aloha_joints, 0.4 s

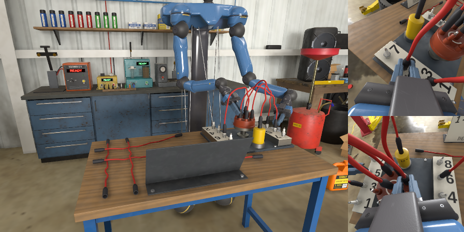R joints -31 -1 103 -15 -55 19, 543 11 168, 73 20 -65, 27 -96 0, 18. L joints 21 18 66 53 -79 -89, 597 229 106, 40 -69 -60, -86 -51 1, 18. Torso joints 824. Base. Camera 1601 -650 515, -93 24 -30, 25 97 0
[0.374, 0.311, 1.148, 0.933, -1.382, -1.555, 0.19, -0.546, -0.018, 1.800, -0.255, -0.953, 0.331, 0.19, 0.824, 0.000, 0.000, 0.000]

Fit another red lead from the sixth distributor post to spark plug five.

[0.374, 0.313, 1.140, 0.937, -1.376, -1.565, 0.35, -0.549, -0.023, 1.795, -0.268, -0.932, 0.340, 0.35, 0.825, 0.000, 0.000, 0.000]
